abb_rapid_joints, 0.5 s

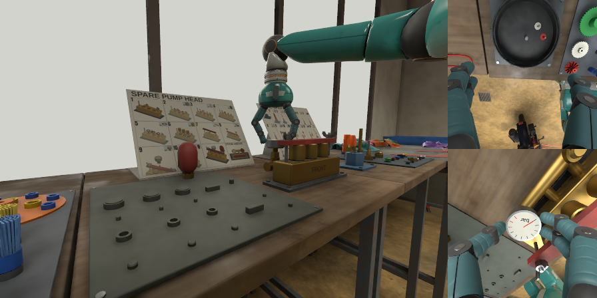R joints 95 95 -51 85 98 -100 155, 523 -471 107, -1 -1 -100, -75 -66 1, 47, tips 0 -32 145, 12 32 147, -12 32 146. L joints 64 129 -29 101 -56 90 -80, 400 484 192, 0 0 -100, 0 -100 0, 126, tips 0 75 145, 12 -74 147, -12 -74 147. Torso joints 312. Base. Head -34 6. Camera 163 -52 131, 82 -56 -10, -57 -82 0
T_ROB_R: MoveAbsJ [94.7,94.9,-50.9,85.1,97.7,-99.8,155.4], vmax, fine, tool0;
T_ROB_R: g_MoveTo 46.8;
T_ROB_R: Set_thumb [0.0,-31.9,145.3];
T_ROB_R: Set_index [11.5,32.1,146.6];
T_ROB_R: Set_middle [-11.5,31.8,146.4];
T_ROB_L: MoveAbsJ [64.0,129.3,-28.8,101.4,-56.3,89.9,-80.4], vmax, fine, tool0;
T_ROB_L: g_MoveTo 126.1;
T_ROB_L: Set_thumb [0.0,75.1,145.4];
T_ROB_L: Set_index [11.5,-74.1,146.5];
T_ROB_L: Set_middle [-11.5,-74.1,146.5];
Set_torso [312.3];
Set_base [0.0,0.0,0.0];
Set_head [-34.5,5.8];

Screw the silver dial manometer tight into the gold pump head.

T_ROB_R: MoveAbsJ [96.5,95.6,-51.8,85.9,97.8,-100.2,98.5], vmax, fine, tool0;
T_ROB_R: g_MoveTo 47.7;
T_ROB_R: Set_thumb [0.0,-33.0,145.3];
T_ROB_R: Set_index [11.5,31.4,146.5];
T_ROB_R: Set_middle [-11.5,30.9,146.3];
T_ROB_L: MoveAbsJ [63.9,129.3,-28.8,101.4,-56.3,89.8,-80.4], vmax, fine, tool0;
Set_base [0.1,0.0,0.0];
